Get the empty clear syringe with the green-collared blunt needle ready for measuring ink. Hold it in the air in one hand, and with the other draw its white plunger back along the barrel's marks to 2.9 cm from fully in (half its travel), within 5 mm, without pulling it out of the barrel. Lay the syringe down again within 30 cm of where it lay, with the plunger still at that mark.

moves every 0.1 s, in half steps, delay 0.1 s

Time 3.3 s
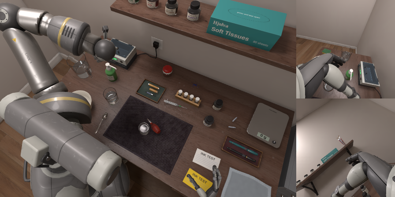C562 R539676263468483593590463524081t513490603i518589604m503590605r489590602l476588586e478687163 L443647391527569567595471493081t513510603i518411604m503411605r489410602l476412586e383586370

hold
Rm500499500
Ri498500500m500484499r500491501l500498501
Ri496500500m500463488r500464495l502480506
Ri496500500m501452468r502446473l505455497
Ri497500500m502463463r502455456l506448474
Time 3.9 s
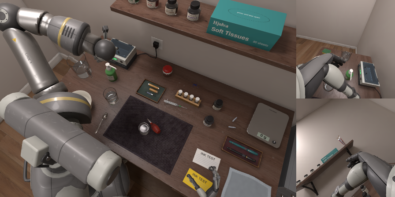C562 R539676263468483593590463524074t513490603i515589604m503564600r489568602l477577590e478687163 L443647391527569567595471493081t513510603i518411604m503411605r489410602l476412586e383586370

Rm502482472l504465460
hold
Rm500498494l500499486
Rm500500495r500500495l500501495
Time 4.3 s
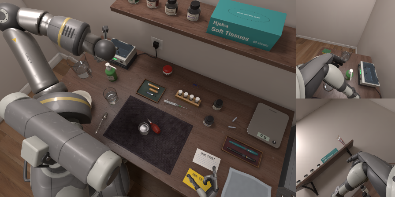C562 R539676263468483593590463524060t513490603i513589604m505536567r491533560l482532553e478687163 L443647391527569567595471493081t513510603i518411604m503411605r489410602l476412586e383586370

R499500507497500499500t500503501i500497501 L508500503499504498500t500497501i500503501m500504500r500504500l500503502
R497502519495498498500t500507501i500493501 L522502511501510497500t500493501i500507501m500507500r500507500l500505503
R493504537492494497500t500510501i500490501 L547502520500520494500t500490501i500510501m500510500r500510500l500508504
R492508559487492494500t500511500i500489500 L574504528498532490500t500489500i500511500m500511500r500511500l500509504
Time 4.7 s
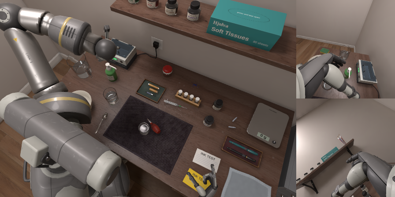C562 R538677266467485593589462526054t513494604i513584605m505536562r491533556l482533550e479687163 L446648392531569566594469487077t513506604i518416606m503415605r489415602l476416588e384586371

R489510575482490492500t500511500i500490500 L595506533499542487500t500489500i500510500m500511500r500511500l500509503
R486510583479488491500t500511500i500490500 L605506531499548487500t500489500i500511500m500512500r500511500l500509502
R487512585477488490500t500511500i500489500 L607504524499552487500t500489500i500511500m500512500r500511500l500509501
R486514583477488490500t500512500i500489500 L603504519500554489500t500488500i500511500m500512500r500512500l500510500
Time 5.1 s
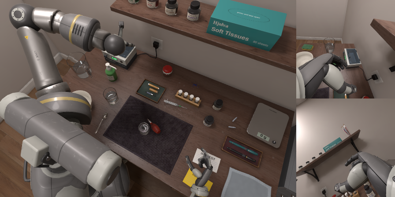C562 R535679282459500591584462538034t513507605i513571605m505537562r491533555l482533550e488686170 L468649399556566550582461459051t513493605i518429606m503429605r490428602l477427592e389592378

R485514581478486489500t500510500i500489500 L595506511500552489500t500499500i500501500m500502500r500506500l500506500
R487516581477486490500t500509500i500495500 L588508504501552491500t501488498i500505499m500502499r500506500l500506500
R490516577477488492500t500502500i500496500 L576510491501552493500t500501500i500502500m500502500r500501500l500501500
R489516574477488492500t500503500i499497500 L565512478503552492500t500497500i500505500m500505500r500503500l500504500
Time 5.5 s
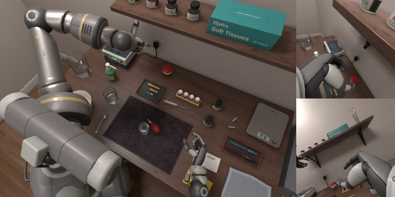C562 R532683300451519585577463553017t513519605i513560605m505536562r491533555l482533550e500680180 L489650400575561524558456431034t513483604i518436605m503436605r490438602l477436592e394600384

R488516572477488490500t500503499i500496499 L553512472506552493500t499499500i500503500r500502500
R490516571478488489500t501516496i502484496m500500498r500501498l501500498 L546510471507550495500t500488498i500506499m500502499e498524512
R492518570478488489500t500502500i500499500m500500501r500501500l501500500 L539510469507550495500t502474492i500513497m500505498e496524510
R491518568477488490500t501508499i501493499m500500499r500500499l500500499 L535510469509550494500t500500501i500500501m500501500e494528511
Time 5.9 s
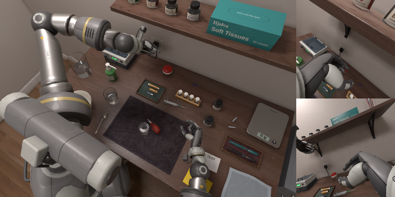C562 R529688316445536576569468565004t513527603i514551603m505536561r491534555l482533549e512670193 L501652393582558496526458413024t513477603i518442605m503440605r490440602l477439592e395606388

R492516566477488490500t499493502i498508502m500500501r500500501l500500501 L530506468511548491500i500497501e491530510
R493516563477488492500i499505501 L526506468511548491500t499514504
R494516561479488491500m500500501 L521504466513548490500i500497500
R496514560478488489500 L514500466515546490500
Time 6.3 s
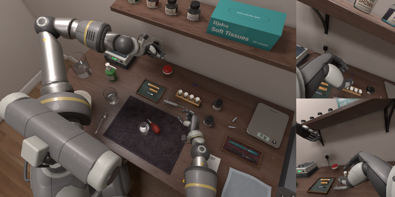C562 R528692330442552563560475576011t513523604i513556605m505536562r491534555l482533550e519658210 L507654385579555471489465407025t513479605i518442605m503441605r490440602l477439592e394612390

R495516558477488490500 L511500468514546488500
R497516557477488490500 L512500471514546488500
R498516555478486489500 L512498476514546486500
R499514552478486489500 L508496477513546484500e502466488
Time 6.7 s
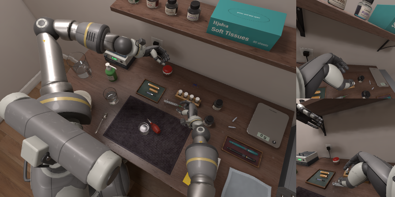C562 R527696342441565547550485585013t512521605i513557605m505536562r491534555l482533550e521647229 L510654377569552451455479414027t513480605i518441605m503441605r490440602l477439592e391615390

R500512548479488491500 L502494478513544484500e513436478
R500510543480490493500 L499494481512540482500e536396460
R502510536484492491500e478496563 L497494482509534484500e552390451
R503508529486494493500e481506549 L498494484507528486500e545426462
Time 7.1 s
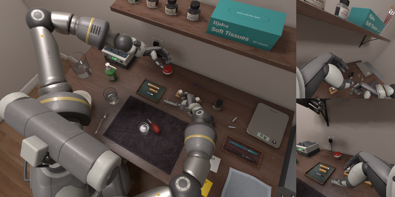C562 R527699352442575531542495591013t512521605i513557605m505536562r491534555l482533550e517641247 L510653373558550435428494431027t513480605i518441605m503441605r490440602l477439592e395601385

R504506520490496496500 L494498485503522492500
R501502513495496498500 L495498493502514495500
R500500506497498499500
hold
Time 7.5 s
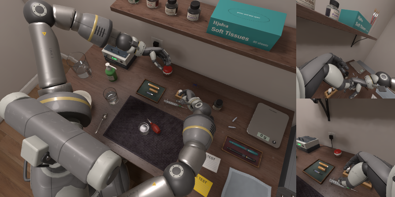C562 R527700355443579524538500592013t512521605i513557605m505536562r491534555l482533550e514642256 L508652370551549429419500442027t513480605i518441605m503441605r490440602l477439592e402590380

L499500498
R500500500
hold
R500510500e507512497 L503510501
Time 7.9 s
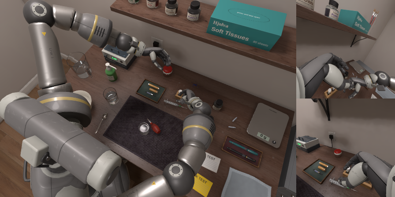C562 R527700355443579524538500592013t512521605i513557605m505536562r491534555l482533550e513642256 L508652370551549429419500442027t513480605i518441605m503441605r490440602l477439592e402590380

R500532500499500503500e520526496 L505530502499500503500e506530509
R503554501e535532497 L508550503e506546510
R503556501499500503500e543528495 L508556503499500503500e504552509
R502546499e542518496 L502546499e499548503
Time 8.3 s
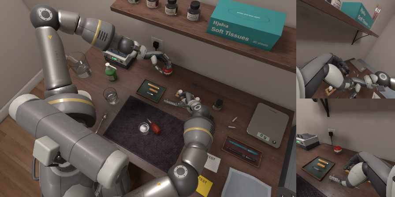C562 R527709356442578523538502592013t512521605i513557605m505536562r491534555l482533550e517647256 L510661370550549429419498442027t513480605i518441605m503441605r490440602l477439592e403597382

R499528498501500497500e538504498 L495530498501500497500e494538496
R498514501e534490499 L492516497500500496500e493522483
R500498500501500497500e518480501 L493500499500500496500e493506481
R500492500501500497500e503482501 L496492500e493500492
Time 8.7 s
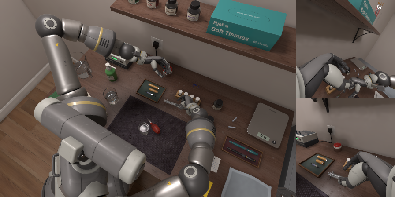C562 R527715355442578523538501592013t512521605i513557605m505536562r491534555l482533550e526649255 L509667370551548429419499441027t513480605i518441605m503441605r490440602l477439592e402605381

L495492498
R496504500
hold
R501506502
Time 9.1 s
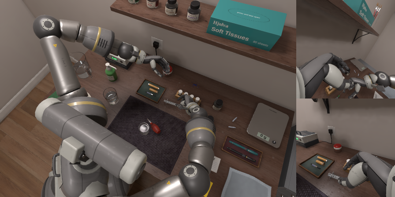C562 R527714355443579524539500592013t512521605i513557605m505536562r491534555l482533550e526647255 L508666370551548429419500442027t513480605i518441605m503441605r490440602l477439592e401605380

R489510515
R480526532e491536525
R477552544e487562533
R476564546e483576537
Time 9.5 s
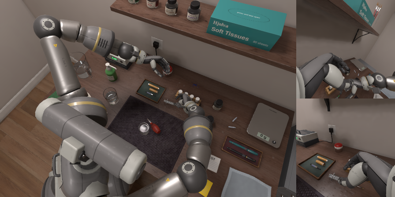C562 R525718360443579524538500592013t512521605i513557605m505536562r491534555l482533550e525650258 L508666370551548429419500442027t513480605i518441605m503441605r490440602l477439592e401605380

R477568535e480580530
R486564523500500500500e480574521
R492550512e484556513
R496534506
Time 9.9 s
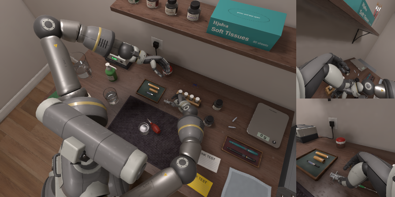C562 R520732367443579523538501592013t512521605i513557605m505536562r491534555l482533550e521667265 L508665370551548429419500442027t513480605i518441605m503441605r490440602l477439592e401605380

R499514503
hold
hold
hold
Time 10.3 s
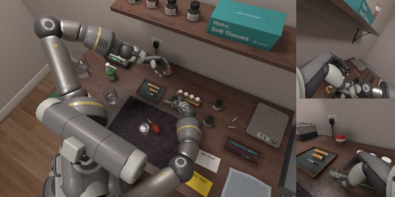C562 R520735367443579523538500592013t512521605i513557605m505536562r491534555l482533550e519671266 L508666370551548429419500442027t513480605i518441605m503441605r490440602l477439592e401605380

R500502500
R500504500
R502510499
R502512499
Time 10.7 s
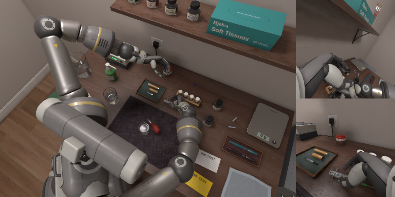C562 R520736367443579523538500592013t512521605i513557605m505536562r491534555l482533550e519672266 L508666370551548429419500442027t513480605i518441605m503441605r490440602l477439592e401605380

R503512501e497520499
R503510501e497522497
R502512499e495518498
R500510500e496514500
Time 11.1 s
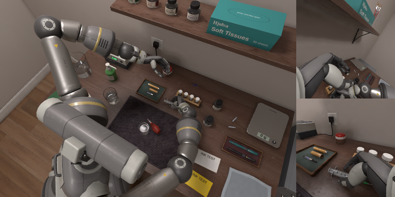C562 R521738368443579523538500592013t512521605i513557605m505536562r491534555l482533550e518676266 L509666370551548429419500442027t513480605i518441605m503441605r490440602l477439592e401605380

R498512501e494514500
R500512500e496514500
R502514499e496516500
R500500500r500500501e502498499
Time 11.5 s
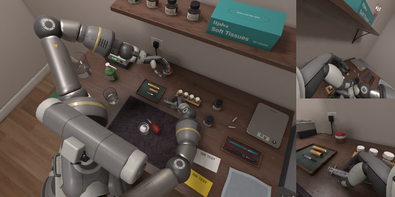C562 R521740368443579524538500592013t513521605i513557605m505536562r492534555l482533550e517678266 L508665370551548429419500442027t513480605i518441605m503441605r490440602l477439592e401605380

Rt499501500e504492499
hold
hold
hold
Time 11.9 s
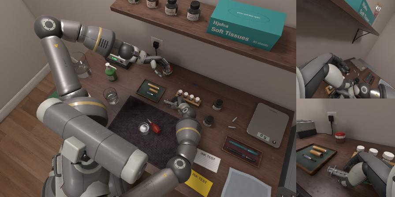C562 R521740368443579523538500592013t513521605i513557605m505536562r492534555l482533550e518678266 L508666370551548429419500442027t513480605i518441605m503441605r490440602l477439592e401605380

hold
hold
Rt500502500i500499500
Rt500506500i500496500
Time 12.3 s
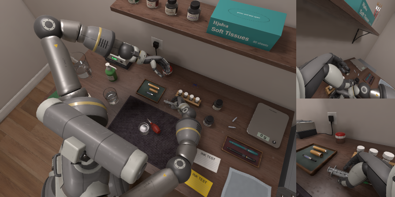C562 R521740368443579523538500592013t513521605i513557605m505536562r492534555l482533550e518678266 L508666370551548429419500442027t513480605i518441605m503441605r490440602l477439592e401605380

L500500500
Rt500506500i500495500
Rt499506500i500495500
Rt499502500i500499500
